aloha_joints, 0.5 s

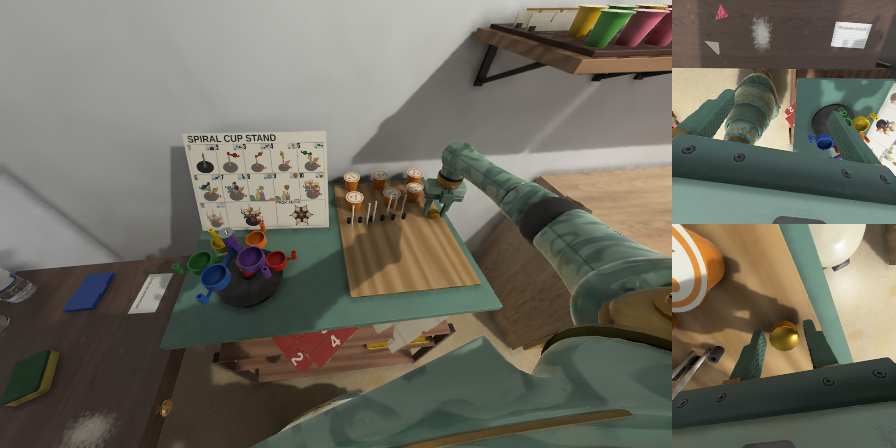R joints 53 49 -42 50 93 -100 -129, 506 -531 36, 0 1 -100, -48 -88 0, 45. L joints 112 78 -83 116 -130 141 -131, 361 386 347, 0 0 -100, 89 -45 0, 110. Torso joints 382. Base. Camera 125 -28 577, 62 -24 -75, -36 -93 0
[1.960, 1.368, -1.453, 2.033, -2.270, 2.453, -2.280, 1.00, 0.928, 0.859, -0.741, 0.876, 1.625, -1.753, -2.244, 0.41, 0.382, 0.000, 0.000, 0.000]

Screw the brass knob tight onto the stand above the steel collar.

[1.960, 1.368, -1.453, 2.033, -2.270, 2.453, -2.280, 1.00, 0.924, 0.861, -0.741, 0.883, 1.625, -1.752, -2.232, 0.23, 0.382, 0.000, 0.000, 0.000]
